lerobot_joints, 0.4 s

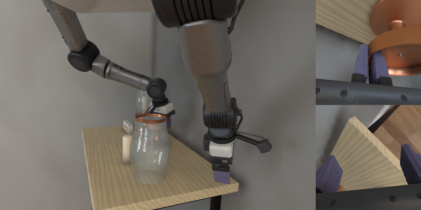R joints -62 -6 11 117 2 -31 92, 35 -301 92, 39 -16 -91, -89 18 -41, 94. L joints 45 6 -102 81 29 -59 57, 382 -94 104, 26 -21 -94, 61 79 -1, 7. Torso joints 644. Base. Camera -573 -208 351, 97 16 -16, 16 -99 2
{"right_j1.pos": -61.7, "right_j2.pos": -5.7, "right_j3.pos": 11.0, "right_j4.pos": 117.0, "right_j5.pos": 2.4, "right_j6.pos": -31.1, "right_j7.pos": 92.0, "right_grip.pos": 100, "left_j1.pos": 45.1, "left_j2.pos": 5.8, "left_j3.pos": -101.7, "left_j4.pos": 80.8, "left_j5.pos": 29.0, "left_j6.pos": -59.3, "left_j7.pos": 57.1, "left_grip.pos": 7, "t1.pos": 644.0, "forward.pos": 0.0, "left.pos": 0.0, "turn_left.pos": 0.0}

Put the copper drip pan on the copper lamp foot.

{"right_j1.pos": -61.7, "right_j2.pos": -5.7, "right_j3.pos": 11.0, "right_j4.pos": 117.0, "right_j5.pos": 2.4, "right_j6.pos": -31.1, "right_j7.pos": 92.0, "right_grip.pos": 100, "left_j1.pos": 44.3, "left_j2.pos": 5.2, "left_j3.pos": -101.9, "left_j4.pos": 78.6, "left_j5.pos": 28.5, "left_j6.pos": -57.9, "left_j7.pos": 56.7, "left_grip.pos": 0, "t1.pos": 644.1, "forward.pos": 0.0, "left.pos": 0.0, "turn_left.pos": 0.0}
